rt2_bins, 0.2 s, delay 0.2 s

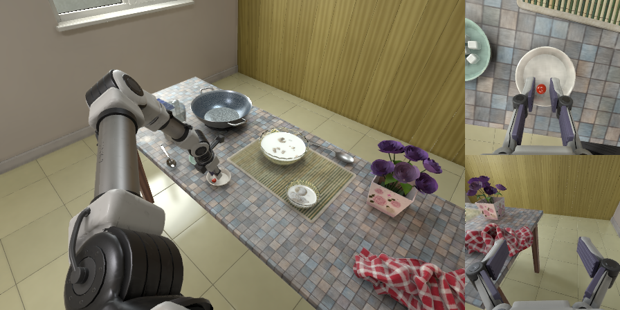R 566 -302 228, 89 44 -13, 44 -90 2, 96. L 442 685 47, 34 11 -93, 31 -95 0, 22. Camera 102 71 768, 42 61 -67, 82 -57 0

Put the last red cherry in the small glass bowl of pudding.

0 128 128 128 128 128 128 0 128 128 123 128 128 128 197
